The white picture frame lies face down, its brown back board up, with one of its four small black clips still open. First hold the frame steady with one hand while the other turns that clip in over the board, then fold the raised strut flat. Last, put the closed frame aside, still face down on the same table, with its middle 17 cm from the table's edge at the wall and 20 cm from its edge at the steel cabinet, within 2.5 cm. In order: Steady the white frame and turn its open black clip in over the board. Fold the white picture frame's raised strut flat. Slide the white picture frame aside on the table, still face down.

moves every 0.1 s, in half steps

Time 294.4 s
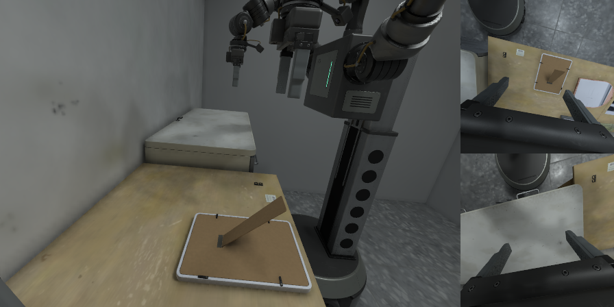C520 R504509476500600500496500400110e550414521 L527507356500600500496500400110e587425342

hold
R500506500 L500504500
R500518500e500518500 L500518500e500518500
R500538500e500536500 L500538500e500536500
R501554502e498550501 L500554500e499552498
R500556500e497552499 L500556500e498554497
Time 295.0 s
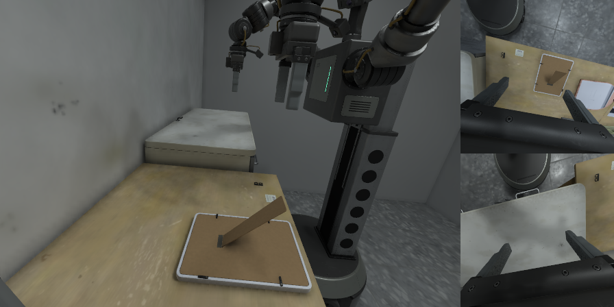C520 R505515476500600500496500400110e550419521 L527514356500600500496500400110e587431342

R500554500e497550499 L501554502e498552497
R500548500e500548500 L501548502e500548500
R501540502e503544501 L501540502e501544502
R501530502e506540503 L500530500e503538505
hold
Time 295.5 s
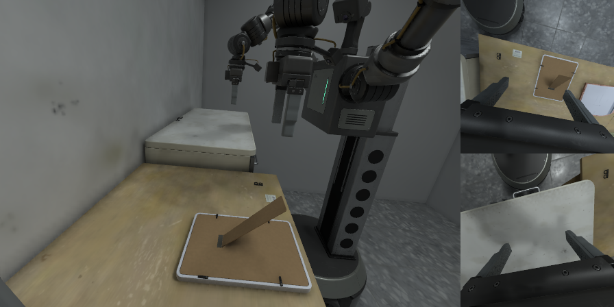C520 R505526476500600500496500400110e550430521 L527525356500600500496500400110e587442342

hold
hold
hold
hold
R501504495497504499497 L493512495e494494506
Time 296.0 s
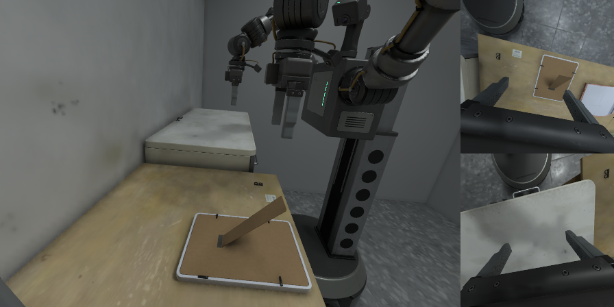C520 R505527476500600500496500400110e550431521 L527525356500600500496500400110e587443342

R506506487494508497500 L485524490500500500495e483492510
R514510476490518494500 L467548480e465506507
R518512464485524490483 L452568470500500500492
R522516455481530488500 L442586460
R522516447479534487488 L439594452500500500495
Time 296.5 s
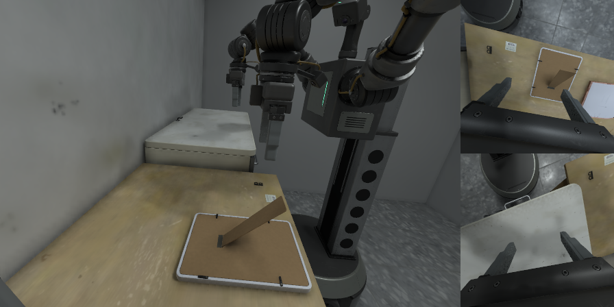C520 R508529469504599490481491402090e546434525 L519537351500600500496500400100e578446343

R524518446479536487500 L444596445
R525516448477536488491 L453596439498500501496
R525516448477536488500 L460592435
R524516446477536488491 L467584436
R522516447479536487500 L476562451
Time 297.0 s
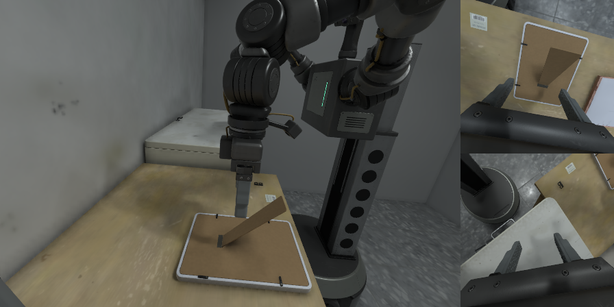C520 R513533457508595471452478415063e538442532 L508559337501600500496500400091e563459342

R522516447479534487491 L485540467
R524516449477534488500 L494518485
R525516448477536488490
R524514449477536488500 L500500500
R522514447477536488491
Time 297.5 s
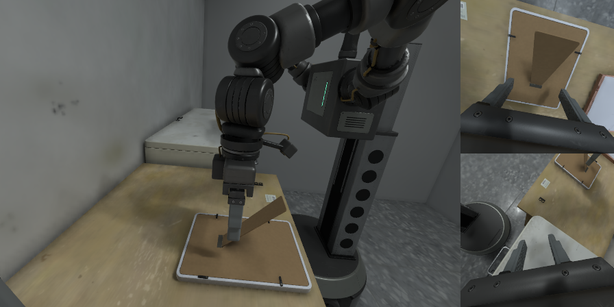C520 R519537444506588452428471437044e531451535 L506565333500600500496500400091e561463341

R520514447477534488500
R519514449479534487493
R520514451480534489500e484532489
R519512457482530490497e487528486
R513508467486522492500e490522487
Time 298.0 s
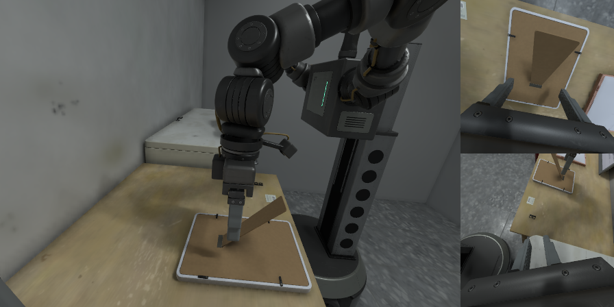C520 R523540432499578437411470465025e526459533 L506565333500600499496499400091e561463341

R508506479490514494500e493518492
R504504491495508499500
hold
hold
hold
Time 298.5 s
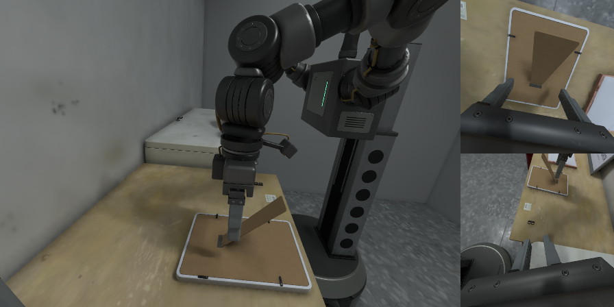C520 R524541429496575434408471473025e525462532 L506565332500600500496500400091e561463341

R502500496499502498500 L500510500
R504502491496506498497 L500522500
R506504483493512495500 L500542500
R511508475489518493495 L500554500
R513510467485524490500 L500554500
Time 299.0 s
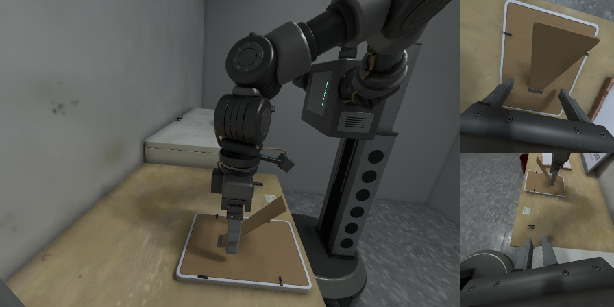C520 R526542426493571430405473482018e525464531 L506573332501600500496500400091e559467341

R514510461483528491497 L502542499
R515510459481530491500 L500530500
R516510460481530491496 L499520503
R516510460481530491500 L492510510
R516510460482530490500 L481506518
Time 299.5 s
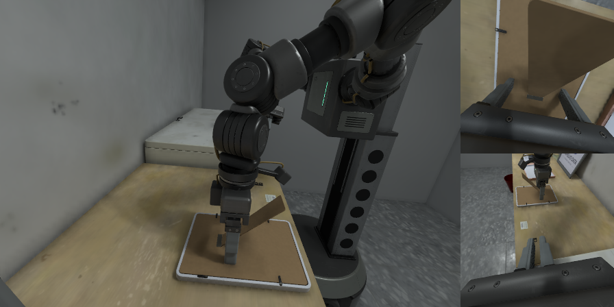C520 R529544416480561424402480509011e523472523 L505578333500600500496500400091e557471340

R515512459482530490500 L464506533500500500500
R512512458482530490496 L449506548
R512512461481530491500 L446506562
R512512461481530491495e507548449 L449506572
R512518458482530490500e506570450 L459506577
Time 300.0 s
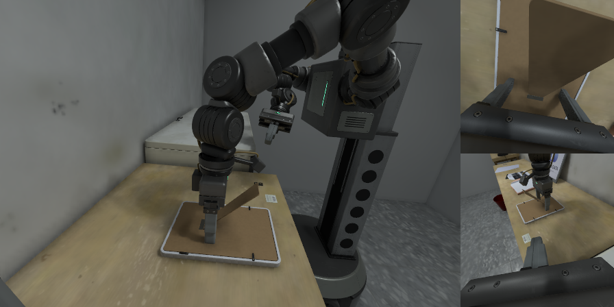C520 R533547407466552422407492535000e525481512 L495578346500600500496500400091e547471347

R508528454482528490500e503594454 L466506585
R495550452486522492500e502620468 L479506587
R483570455490516494500e503640485 L488506590
R475578461495510499500e505636497 L500506588
R475574469e510610501 L507506584
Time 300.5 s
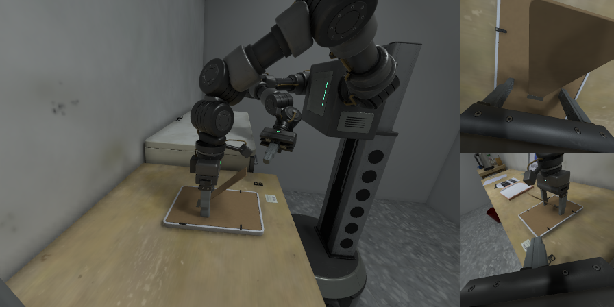C520 R530561396457547423413500549000e526508505 L491578366500600500496500400091e540469355

R481554479e509574504 L512506567
R487534486e506544503 L510506545
R493516495e504522502 L507506524
hold
hold
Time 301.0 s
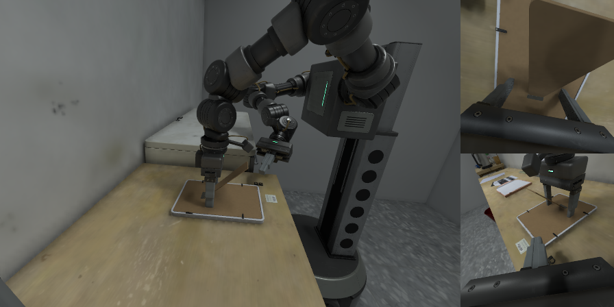C520 R528567394457547423413500549000e527519506 L492578374500600500496500400091e539468357

R500500500
hold
R497506495e501510502 L501498502
R493514488e508528498 L501486502
R489528481e514546496 L483476491500500500473
R489540477e519554493 L454472473
R491542480e519550493 L440482445500500500460
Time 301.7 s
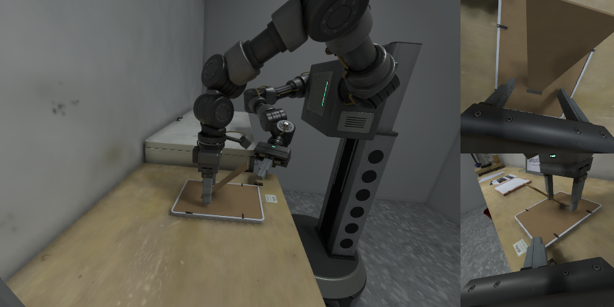C520 R526571391457547423413500549000e529526505 L489574372500600500496500400079e538467358

R493534488e515540498 L448496415500500500460
R497522495e509528504 L467508404500500500460
Re504512502 L484514417500500500472
R501508502 L494518446
L496522474
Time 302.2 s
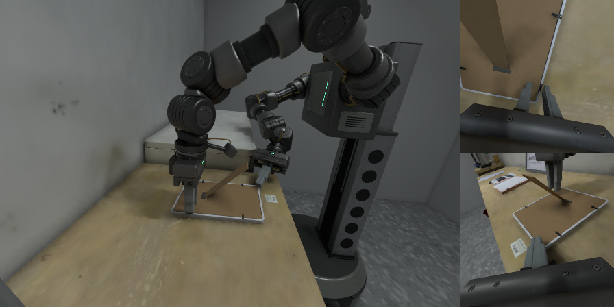C520 R526575389456546423413500549000e531531505 L482576354500600500496500400022e536472358

L498520492
hold
R501508502
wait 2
L500500500500500500490
L500500500500500500478
hold
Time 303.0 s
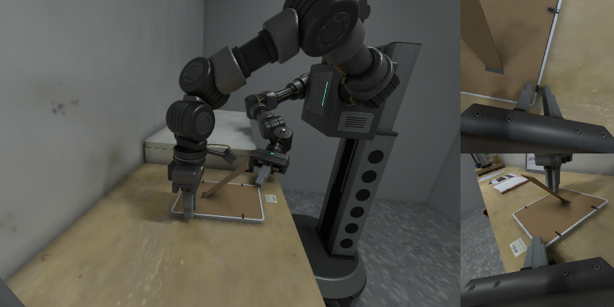C520 R526575389456546422413500549000e531532505 L482578353500600500496500400022e536473358

hold
hold
hold
hold
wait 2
L500500500500502500500
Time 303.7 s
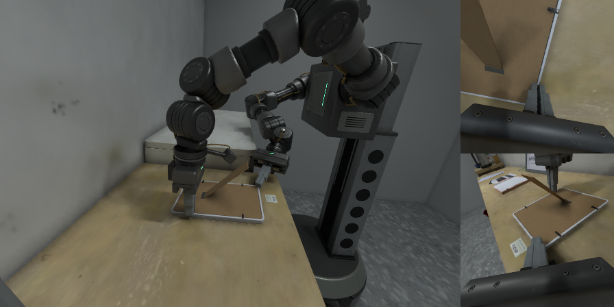C520 R526575389456546422413500549000e531532505 L482578353500600500496500400003e536473358

L498500501500516500500
L498500501500532500500
L499500503500544500500
L501500502500546500500
L501500502500546500500
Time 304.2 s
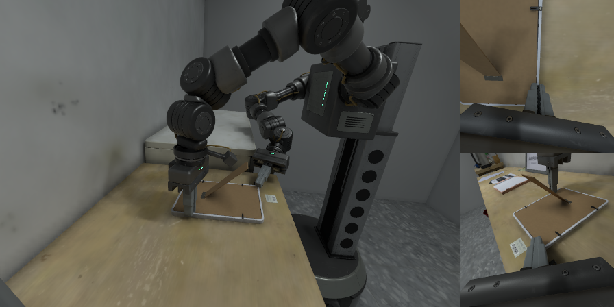C520 R526575389456546422413500549000e531532505 L481578353500600500473500404003e536472359

L501500502500546500500
L501500502500546500500
L502500503500546500500
L502500503499544498500
L502500503499546498500
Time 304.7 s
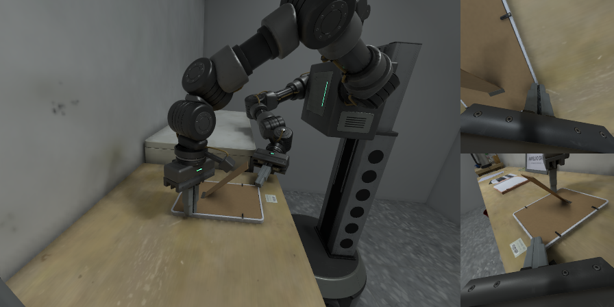C520 R526575389456546422413500549000e531531505 L482578354500600500440500420003e535470361

L504500502500546500500
L504500502500546500500
L504500502500546500500e500498500
L504500502500546500500
L503500501502544499500
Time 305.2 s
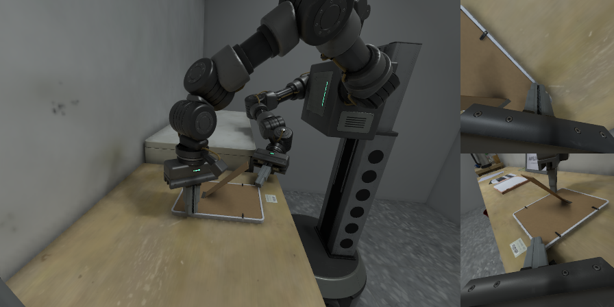C520 R526575389456546422413500549000e531531505 L482578354499600500415499448003e535469362

L503500501502544499500e501502497
L503500501500546500500
L504500502500546500500
L505500501500546500500e499496503
L505500501499546498500e502502496
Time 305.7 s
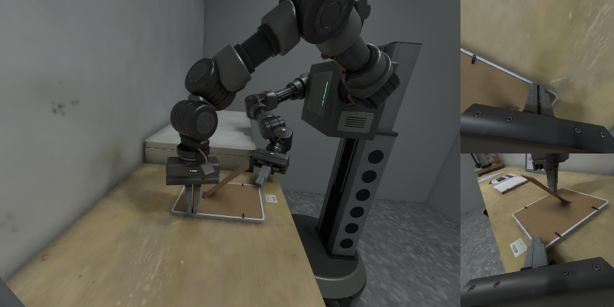C520 R526575389456546422413500549000e531531505 L483578354500600500402500482003e535468362

L503500501499546498500
L503500501500542500515
L503498501500528500500
hold
hold
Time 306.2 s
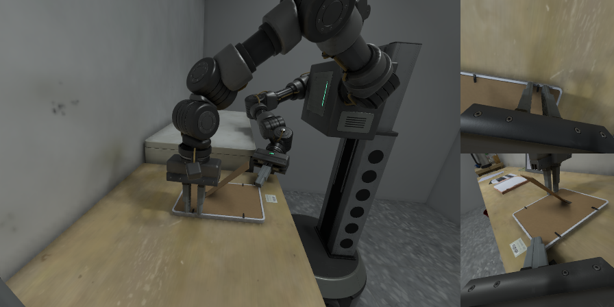C520 R526575389456546422413500549000e531532505 L483577355500600500400500509018e535468362

hold
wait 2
L500488500e506496494
L502472503502500499514e514490487
L512448521506500499500
L525430543511496498534
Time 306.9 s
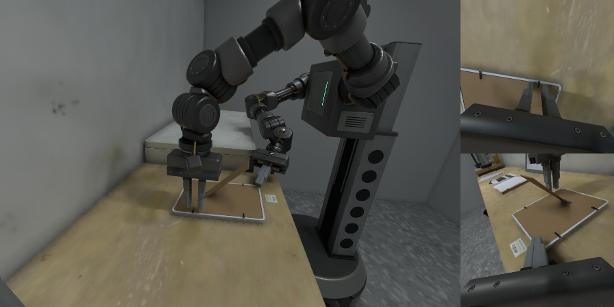C520 R525575389456546422413500549000e531531505 L484573356500600501400500509019e537465360

L540420565515494498500
L548420578518494499536
L556432581520494498500
L561454573520494498500
L563502549
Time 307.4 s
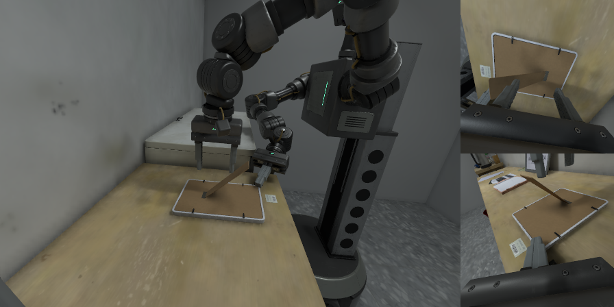C520 R525575389456546423413500549000e531531505 L496556372500599514400500505069e551453354

L560548523
L555580503
L552586497502500499500
L545576497
L534562499
